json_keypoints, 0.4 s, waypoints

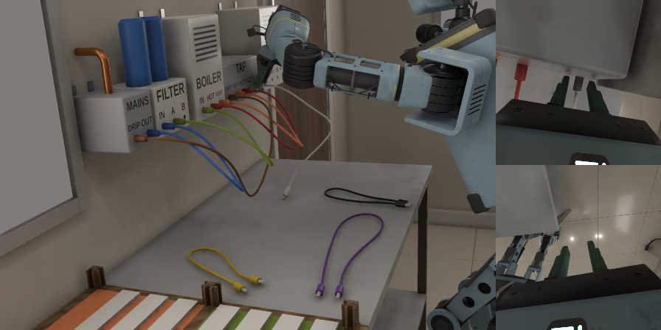R 370 -340 230, 0 1 -100, 44 -90 -1, 35. L 656 217 348, 43 15 -89, 33 -94 0, 35. Base. Camera -552 1588 613, 66 -70 -28, -74 -67 -7
{"right": {"points": [369.8, -341.4, 349.7, 357.8, -315.8, 229.9, 381.5, -364.9, 229.4]}, "left": {"points": [603.6, 198.7, 454.9, 664.7, 190.9, 348.4, 646.7, 242.4, 348.2]}, "base": [0.0, 0.0, 0.000]}

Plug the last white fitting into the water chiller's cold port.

{"right": {"points": [369.8, -341.2, 349.8, 357.7, -315.6, 230.0, 381.5, -364.7, 229.6]}, "left": {"points": [588.6, 193.6, 467.4, 649.2, 185.6, 360.6, 630.7, 236.9, 360.2]}, "base": [0.1, 0.0, 0.000]}
